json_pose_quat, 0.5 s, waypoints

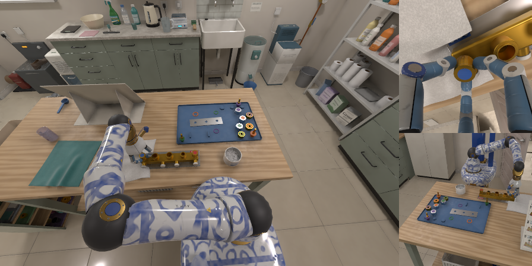R 358 406 941, 0 0 -100, -84 -55 0, 28, tips 0 -24 146, 18 10 145, -17 12 145. Base. Head -4 54. Camera 13 146 1588, 59 -4 -81, -7 -100 0
{"arm": {"position": [0.358, 0.406, 0.941], "rotation": [0.001, 0.880, -0.475, 0.001], "gripper": 0.028, "thumb": [0.000, -0.024, 0.146], "index": [0.018, 0.010, 0.145], "middle": [-0.017, 0.012, 0.145]}, "base": [0.000, 0.000, 0.000], "head": [-0.070, 0.943]}

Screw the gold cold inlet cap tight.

{"arm": {"position": [0.357, 0.407, 0.944], "rotation": [-0.001, 1.000, -0.029, -0.001], "gripper": 0.031, "thumb": [0.000, -0.025, 0.146], "index": [0.019, 0.011, 0.145], "middle": [-0.019, 0.013, 0.145]}}
